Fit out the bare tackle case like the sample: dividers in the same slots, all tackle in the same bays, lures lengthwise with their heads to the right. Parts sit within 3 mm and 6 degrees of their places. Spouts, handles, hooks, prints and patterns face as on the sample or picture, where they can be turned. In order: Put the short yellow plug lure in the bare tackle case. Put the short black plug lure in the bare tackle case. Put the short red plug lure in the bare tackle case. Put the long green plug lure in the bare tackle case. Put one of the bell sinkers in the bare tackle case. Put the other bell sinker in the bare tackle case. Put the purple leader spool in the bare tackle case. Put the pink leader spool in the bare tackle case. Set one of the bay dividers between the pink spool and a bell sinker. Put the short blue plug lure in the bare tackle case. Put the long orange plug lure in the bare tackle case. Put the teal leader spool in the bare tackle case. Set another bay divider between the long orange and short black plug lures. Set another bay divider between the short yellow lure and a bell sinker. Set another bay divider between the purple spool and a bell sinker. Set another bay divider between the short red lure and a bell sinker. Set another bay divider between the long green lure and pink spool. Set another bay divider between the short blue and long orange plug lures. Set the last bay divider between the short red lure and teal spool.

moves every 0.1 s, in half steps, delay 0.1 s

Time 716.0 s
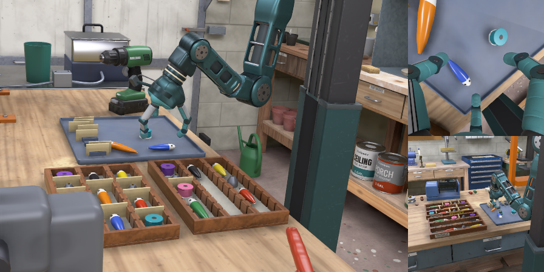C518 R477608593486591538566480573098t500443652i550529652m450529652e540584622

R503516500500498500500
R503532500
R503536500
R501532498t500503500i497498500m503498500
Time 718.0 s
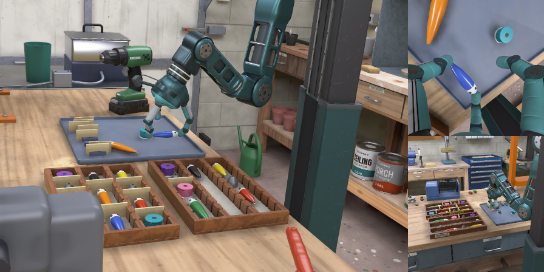C518 R479607588484592535558480579081t500450653i540523652m456525653e540584621

R541496403493452492500
R546500394493448492500m502498500
R547500392492446494500
R547500392491446495500
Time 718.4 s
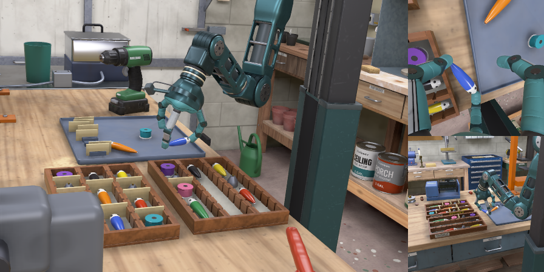C518 R488606566478595524525482595082t500450653i540523652m456525653e539583615

R547500389492446497500t500502500
R547500389496446499500i501501500
R547500392496446502500
R546500391495446503500
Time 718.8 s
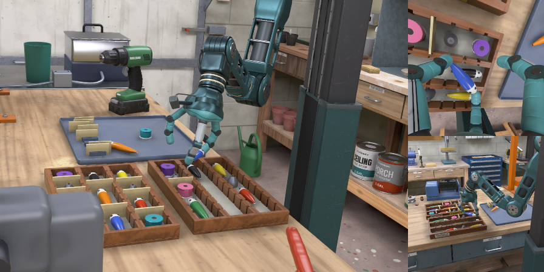C518 R499606542472595510484485597082t500449653i541523652m456525653e538580606

R547500389496444505500
R546500391498444506500m503498499
R546500394498448509500i499499500
R543504401498452509500t500503499m504498499
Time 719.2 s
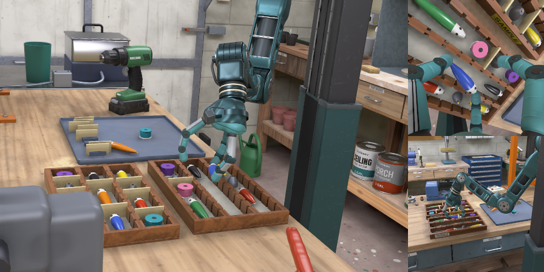C518 R509606517466594496446484583082t500449653i541524652m456525653e538575594

R535508413498458509500m503498500
R526516439498468509500t500503500
R514520463499480504500t500502500
R505514484499492502500i501500500m503498500
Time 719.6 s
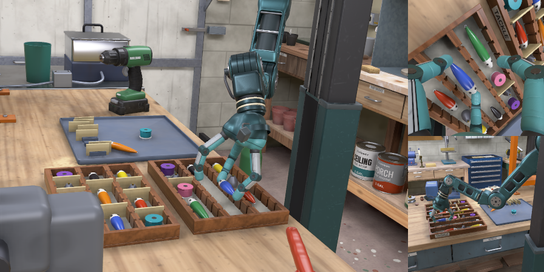C518 R516609500462592486427480565082t500450652i540523652m456525653e539569583

hold
hold
hold
R500508500m502499500
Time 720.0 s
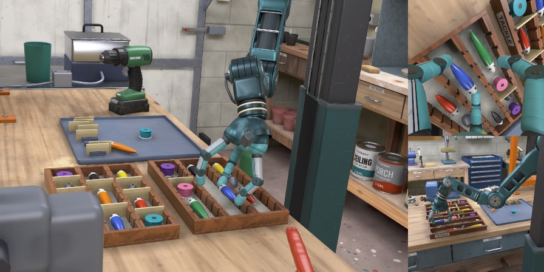C518 R516610499462591485426480564082t500449653i541523652m456525653e540568582

R502516501
R502524501
R500526500
R500522500
